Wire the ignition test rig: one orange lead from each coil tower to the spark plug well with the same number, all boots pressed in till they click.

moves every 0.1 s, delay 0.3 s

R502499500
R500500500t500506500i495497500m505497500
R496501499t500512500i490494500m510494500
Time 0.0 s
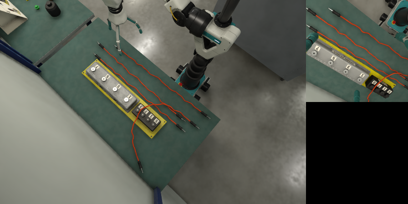C575 R455698394500600500579500439175t500404700i583548700m417548700e475644479

R495501499t500512500i490494500m510494500
Rt500511500i491495500m509495500
Rt500511500i490495500m510495500
Rt500511500i490495500m510495500
Rt500511500i491495500m509495500
Rt500511500i491494500m509494500
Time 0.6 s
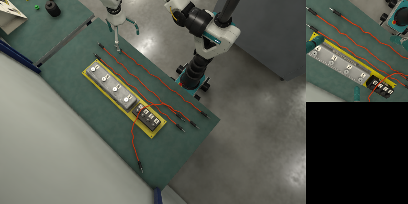C575 R453699394500600500579500439152t500418700i571541700m429541700e474644478

Rt500511500i491494500m509494500
Rt500511500i490494500m510494500
R503498500t500511500i490495500m510495500
Rt500511500i490494500m510494500
R504498500t500511500i490494500m510494500
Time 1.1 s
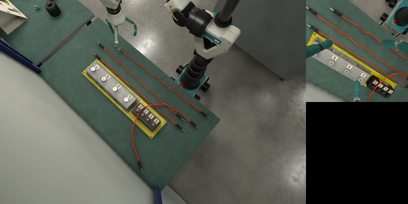C575 R453699394500600500579500439116t500437700i556532700m444532700e474644478

R503498500t500512500i490494500m510494500
Rt500512500i490494500m510494500
Rt500512500i490494500m510494500
Rt500512500i489494500m511494500
Rt500511500i489494500m511494500
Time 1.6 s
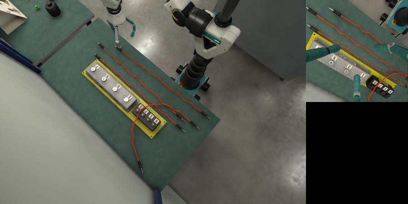C575 R454699394500600500579500439079t500455700i540523700m460523700e474644478

Rt500506500i495497500m505497500
Rt500503500i495497500m505497500
Rt500509498i490494497m510494497
R501499501t500503499i497498499m503498499
R499500502499499500500t500499500i501501500m499501500
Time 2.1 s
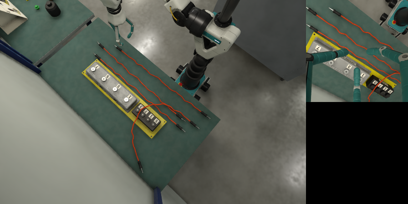C575 R454699393500600500579500439044t500473700i525514700m475514700e474644478

R495501503497498500500t500495501
R491503504495497500500i502501501m498501501e497515513
R486505505492496500500e497520517
R482508506491494500500e496524520
R478511506489492500500e494531523
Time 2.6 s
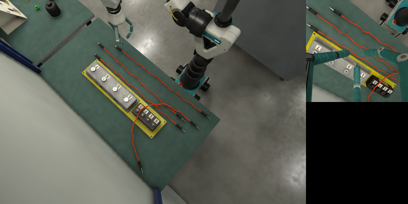C575 R453699394500600499580499440038t500475699i522513699m478513699e474645479

R475514505487490501500e492537523
R473518503485489501500e490543523
R472522499484487502500e489548522
R472525494483484503500e486553518
R472529488483482505500e484557513
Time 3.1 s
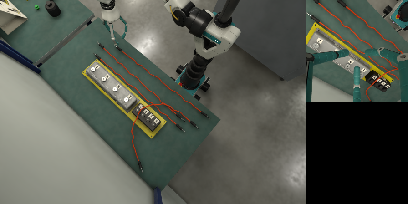C575 R445703395502599486585491448039t500474699i523513700m477513700e473654486

R474531480482480506500e482561507
R476533471482478508500e480562500
R480533461482476510500e478563492
R484532450482474512500e476560484
R490529439482472514500
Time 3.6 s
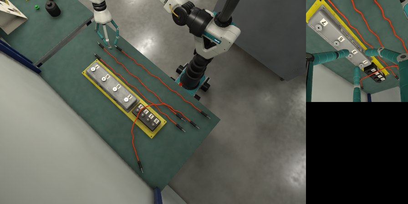C575 R433713391504593464594485470039t500474699i523513700m477513700e467674493

R496525430483470516500e474548466
R503520422483469519500e475542460
R511514416484468521500e475533452
R518509412485468523500e476524448
R524502410486468525500e478516445
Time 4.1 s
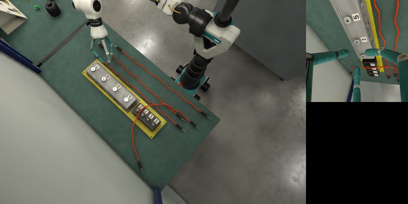C575 R427725370507582444600497509039t500474699i523513700m477513700e457699486

R530496411486469527500e480508442
R535491414487469528500e483502442
R539488418488470529500e486495443
R541485423489472529500e489490445
R542483430490474529500e492485448
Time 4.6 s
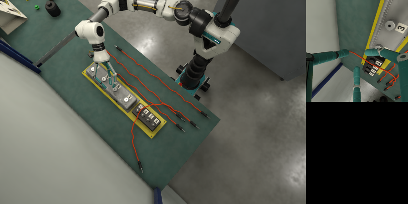C575 R433729335512573432582532548039t500474699i523513700m477513700e447709463

R541482437491475528500e495482452
R539482445492477527500e497480456
R536484452493480525500e499480461
R533485460494483522500e500482468
R528486467495486519500e501484474
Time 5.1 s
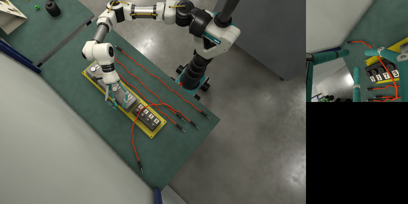C575 R448723304512567427539564566039t500474699i523513700m477513700e443705440

R524488474496488516500e502484478
R518491481497491512500e502487484
R513494488498494509500
R508496494
hold
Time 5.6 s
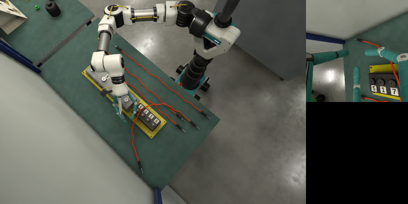C575 R460718287510565425502576565039t500474699i523513700m477513700e442697426

hold
hold
R503503491
R503509481
R504517468
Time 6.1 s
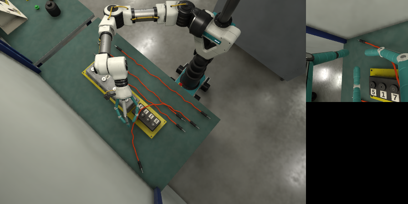C575 R463717284509564424492577564039t500474699i523513700m477513700e443694424

R504523458
R505529450
R506535445
R507540444
R506545444
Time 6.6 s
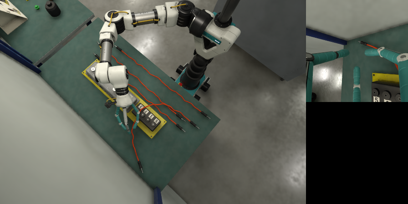C575 R463722274510565424492576564039t500474699i523513700m477513700e444696416

R506548447
R506552450
R506555455
R505555461
R505553468
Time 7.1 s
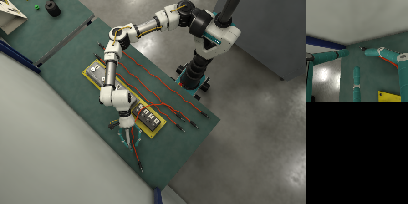C575 R465740252510565424492576564039t500474699i523513700m477513700e450703396

R504548475
R504541482
R503533488
R503521493
hold
